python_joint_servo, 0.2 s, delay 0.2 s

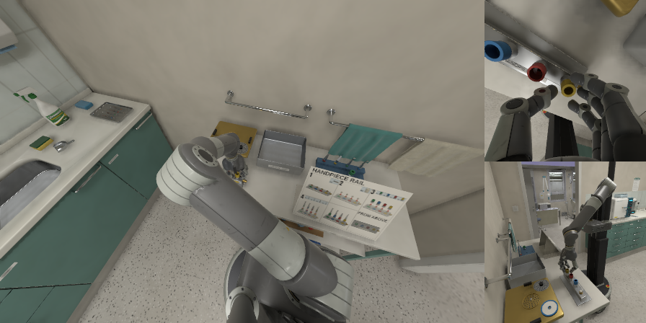R joints -83 57 -48 104 37 52 54, 445 368 89, 5 -8 -100, 51 -85 10, 36, tips 0 -26 175, 30 17 175, 0 33 179, -30 17 176. Torso joints 845. Base. Camera 8 180 903, 54 19 -82, 33 -95 0
arm.servo_j([-1.442, 1.001, -0.833, 1.814, 0.653, 0.915, 0.947])
arm.gripper.move(0.036)
arm.move_thumb(0.000, -0.026, 0.175)
arm.move_index(0.030, 0.017, 0.175)
arm.move_middle(0.000, 0.033, 0.179)
arm.move_ring(-0.030, 0.017, 0.176)
torso.move(0.845)
base.move(0.000, 0.000, 0.000)

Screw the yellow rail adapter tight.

arm.gripper.move(0.033)
arm.move_thumb(0.000, -0.030, 0.175)
arm.move_index(0.030, 0.027, 0.178)
arm.move_middle(0.000, 0.027, 0.178)
arm.move_ring(-0.030, 0.026, 0.178)
